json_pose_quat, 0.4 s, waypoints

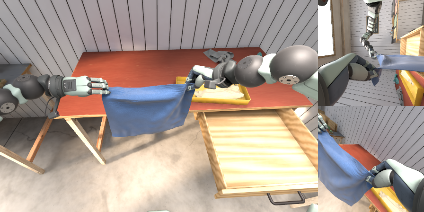R 493 -119 1179, 6 41 -91, 95 25 17, 0, tips 12 38 103, 19 43 106, 3 38 106, -11 38 102. L 494 152 1180, 47 -68 -57, 41 74 -54, 0, tips 14 -33 105, 18 -45 106, 3 -39 105, -11 -39 103. Base. Head -3 50. Camera 127 -4 1530, 64 -3 -77, -5 -100 0
{"right": {"position": [0.493, -0.119, 1.179], "rotation": [0.100, -0.585, -0.783, -0.185], "gripper": 0.000, "thumb": [0.012, 0.038, 0.103], "index": [0.019, 0.043, 0.106], "middle": [0.003, 0.038, 0.106], "ring": [-0.011, 0.038, 0.102]}, "left": {"position": [0.494, 0.152, 1.180], "rotation": [0.312, 0.113, 0.878, -0.345], "gripper": 0.000, "thumb": [0.014, -0.033, 0.105], "index": [0.018, -0.045, 0.106], "middle": [0.003, -0.039, 0.105], "ring": [-0.011, -0.039, 0.103]}, "base": [0.000, 0.000, 0.000], "head": [-0.051, 0.873]}

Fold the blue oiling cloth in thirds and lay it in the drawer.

{"right": {"position": [0.496, -0.117, 1.178], "thumb": [0.019, 0.071, 0.080], "index": [0.014, 0.018, 0.092], "middle": [0.005, 0.026, 0.097]}, "left": {"position": [0.497, 0.154, 1.179], "rotation": [0.312, 0.114, 0.878, -0.345], "thumb": [0.020, -0.076, 0.077], "index": [0.015, -0.017, 0.090], "middle": [0.005, -0.028, 0.097], "ring": [-0.011, -0.039, 0.102]}, "base": [0.000, -0.018, 0.000]}
